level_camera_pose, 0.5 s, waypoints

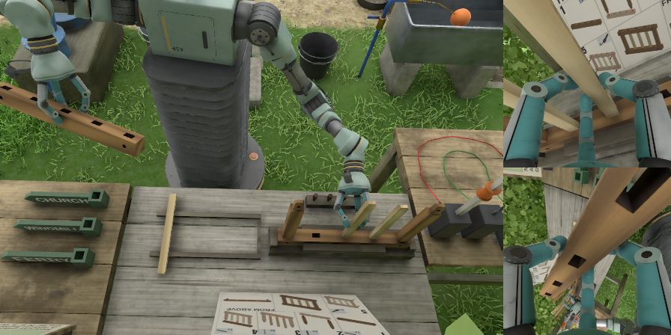R -439 679 554, 12 87 -48, 35 42 84, 44, tips 0 -36 147, 23 14 145, -22 14 145. L 329 925 364, -4 26 -96, -100 -2 3, 25, tips 0 25 147, 16 -10 145, -15 -11 146. Base. Camera 1849, 2 86 51, 100 -3 0
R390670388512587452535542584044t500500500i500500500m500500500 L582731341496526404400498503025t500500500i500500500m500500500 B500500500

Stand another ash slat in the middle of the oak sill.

R390669389511587451535542584029t500517495i498489497m501488497 L582735341496527404400498504010t500490497i500506499m502507498 B500499500
